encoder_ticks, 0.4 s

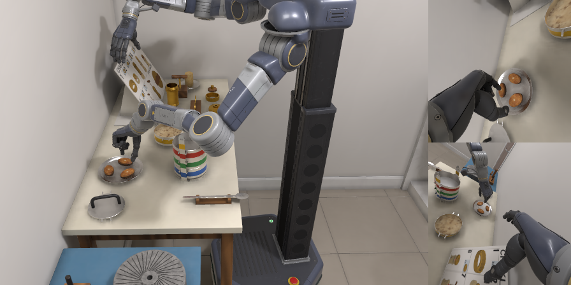R joints 62 78 -71 72 104 -84 -57, 525 -318 322, 0 1 -100, 42 91 0, 96, tips 13 -27 114, 21 121 114, 4 122 116, -13 122 113, -28 116 93. L joints 27 55 -95 76 35 -43 9, 555 27 88, 21 18 -96, -62 78 1, 28, tips 15 -17 124, 15 -76 125, 6 -44 75, -10 -40 67, -22 -39 60. Torso joints 696. Base. Camera 407 1164 883, -12 -82 -56, -99 14 -1
2750,2941,1245,2865,3232,1090,1402,96,13,-27,114,21,121,114,4,122,116,-13,122,113,-28,116,93,2352,2678,962,2912,2448,1561,2149,28,15,-17,124,15,-76,125,6,-44,75,-10,-40,67,-22,-39,60,696,0,0,2048

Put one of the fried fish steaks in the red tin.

2750,2941,1245,2865,3232,1090,1402,96,15,-28,114,22,121,115,4,122,116,-13,122,113,-28,118,91,2326,2629,961,2824,2409,1629,2145,28,15,-17,124,15,-76,125,6,-44,75,-10,-41,66,-21,-39,60,696,0,0,2048
